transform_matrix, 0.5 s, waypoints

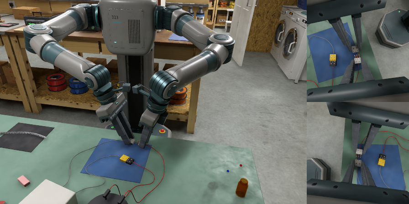R 694 117 19, 8 40 -91, 98 -21 0, 23. L 707 176 19, -7 -26 -96, -97 26 0, 23. Camera 1351 277 575, -86 -9 -51, -11 99 1
right matrix: 0.198 0.977 0.084 0.694 0.893 -0.215 0.396 0.117 0.405 -0.003 -0.915 0.019; gripper: 0.023
left matrix: -0.253 -0.965 -0.068 0.707 -0.931 0.262 -0.256 0.176 0.265 -0.001 -0.964 0.019; gripper: 0.023

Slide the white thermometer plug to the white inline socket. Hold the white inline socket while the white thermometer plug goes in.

right matrix: 0.198 0.977 0.084 0.694 0.893 -0.215 0.395 0.117 0.404 -0.003 -0.915 0.019; gripper: 0.000
left matrix: -0.215 -0.975 -0.060 0.706 -0.942 0.223 -0.252 0.169 0.259 0.002 -0.966 0.018; gripper: 0.000
